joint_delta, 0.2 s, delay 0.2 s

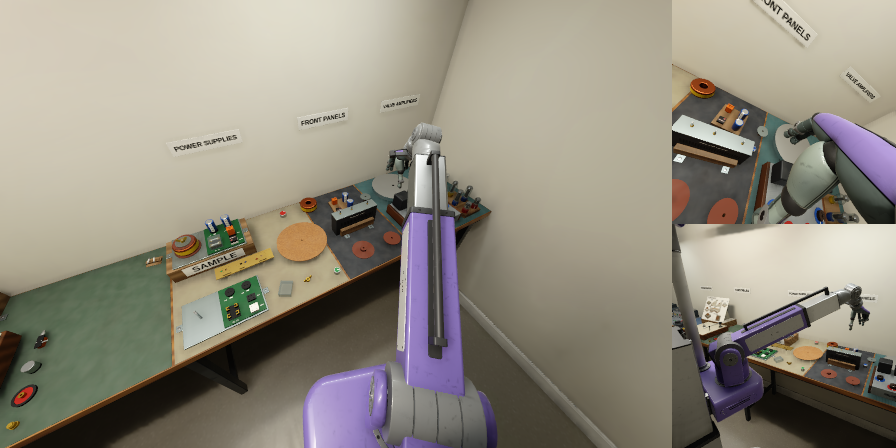R joints 20 108 144 13 -73 -20, 718 -190 349, 0 0 -100, 100 0 0, 93, tips 15 -9 122, 23 103 119, 6 105 123, -9 32 79, -19 33 74. Torso joints 674. Base. Camera 36 156 836, 69 -12 -72, -17 -99 0

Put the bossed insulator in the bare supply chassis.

R486449456513545472476t500516500i500485503m500484500r500499499l501499496
